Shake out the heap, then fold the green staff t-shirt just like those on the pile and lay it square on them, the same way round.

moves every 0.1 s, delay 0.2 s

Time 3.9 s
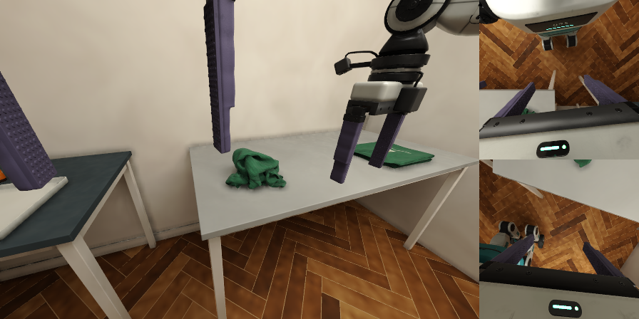C525 R562544323500600500589500545128e608492265 L478517280500600500411500455128e437473222 E473525

hold
R500498500 L500498500
R500494500e500494500 L500494500e500494500
R500489500e500488500 L500489500e500488500
R500485500e501483500 L500485500e500483500
R500480500e500481500 L500480500e500481500
R500475500e499479500 L500475500e501480501
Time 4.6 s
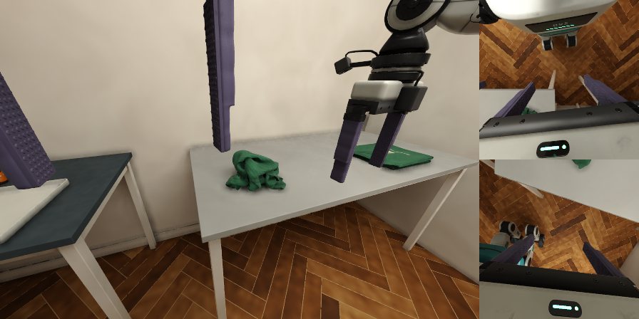C525 R562544323500600500589500545128e608492265 L478516280500600500411500455128e437473222 E473525

R500476500e499478500 L500476500e501480501
R500478500e499479500 L500478500e501480501
R500479500e500480500 L500479500e501480500
R500481500e500480500 L500481500e500480500
R500481500e500480500 L500481500e499480500
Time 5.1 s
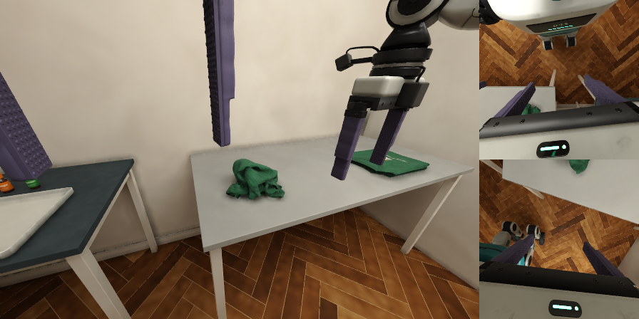C525 R562542323500600500589500545128e607492265 L478515280500600500411500455128e438473222 E473525

R500480500e500480500 L500480500e500480500
R500480500e500480500 L500481500e500480500
R500480500e500480500 L500480500e500480500
R500480500e500480500 L500479500e500480500
R500481500e501481500 L500481500e500480500
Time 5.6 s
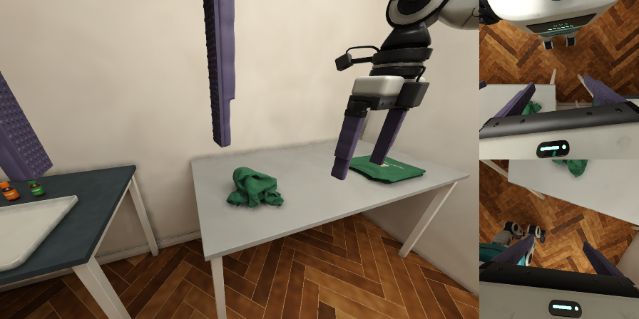C525 R562542323500600500589500545128e607492265 L478515280500600500411500455128e438473222 E473525

R500482500e501481500 L500482500e499480500
R500480500e500480500 L500480500e500480500
R500480500e500480500 L500480500e500480500
R500480500e500480500 L500480500e500480500
R500481500e500480500 L500480500e500480500
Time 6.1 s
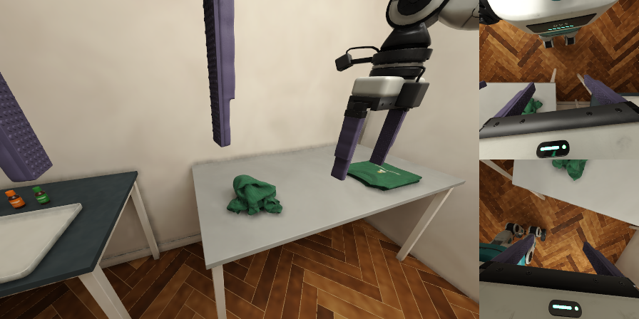C525 R562543323500600500589500545128e608492265 L478515280500600500411500455128e438473222 E473525

R500480500e500480500 L500481500e500480500
R500482500e501481500 L500483500e499480499
R500487500e502483500 L500487500e498480499
R500493500e502489500 L500492500e498487499
hold
